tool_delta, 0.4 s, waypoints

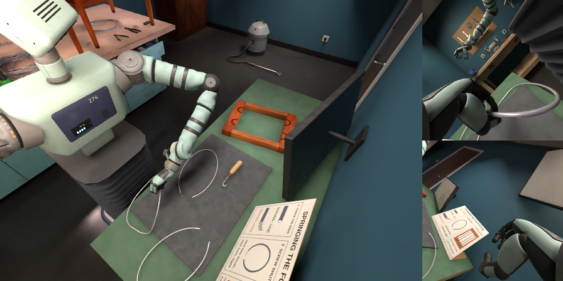R -381 562 17, 67 74 0, 74 -67 0, 13, tips 15 22 91, 14 57 91, 5 37 62. L -212 756 372, -22 92 -32, 52 39 75, 0, tips 14 -34 90, 17 -40 91, 5 -38 53. Base. Camera 834, 1 76 66, 100 -1 0

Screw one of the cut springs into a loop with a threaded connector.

R500500500500500500501t500499500i500500500m500500499 L500537540477500501500t504477482i505520479 B500500500
